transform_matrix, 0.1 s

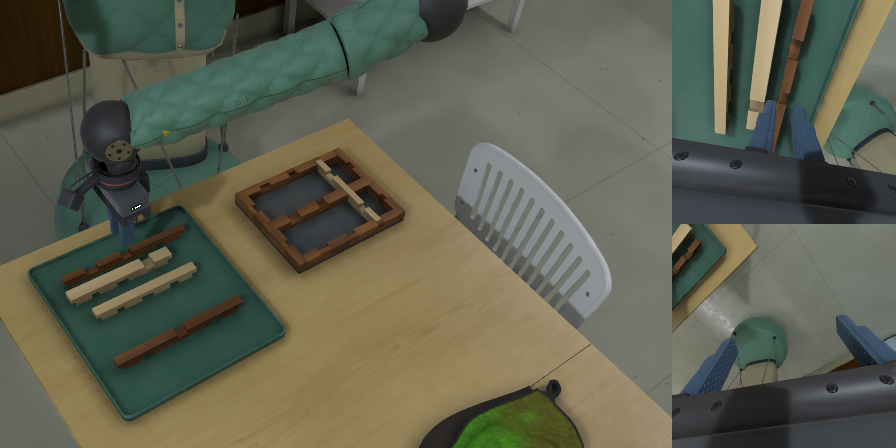R 590 -374 313, 0 0 -100, 0 -100 0, 110. L 696 -99 72, 0 0 -100, -91 -42 0, 19. Camera 1646 -98 1120, -64 24 -73, 22 97 12
right matrix: 1.000 0.000 -0.002 0.590 0.000 -1.000 -0.001 -0.374 -0.002 0.001 -1.000 0.313; gripper: 0.110
left matrix: 0.419 -0.908 0.000 0.696 -0.908 -0.419 0.002 -0.099 -0.002 0.000 -1.000 0.072; gripper: 0.019

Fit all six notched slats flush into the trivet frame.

right matrix: 1.000 0.000 -0.001 0.590 0.000 -1.000 -0.001 -0.374 -0.001 0.001 -1.000 0.313
left matrix: 0.422 -0.907 0.000 0.697 -0.907 -0.422 0.001 -0.100 0.000 -0.001 -1.000 0.071
